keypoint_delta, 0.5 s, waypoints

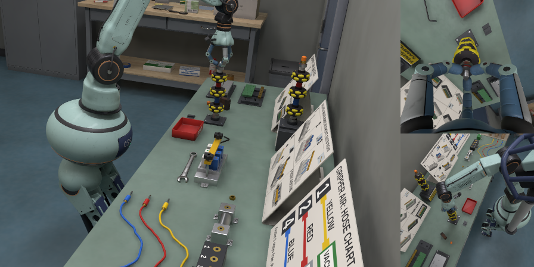R 122 499 1782, -1 100 -1, -27 1 96, 18, tips 0 -18 133, 13 7 133, -15 9 133. Base. Camera 755, 3 42 91, 100 -8 0

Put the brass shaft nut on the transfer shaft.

R500460501505500481495501519t500491500i510506500m492505500 B500500500
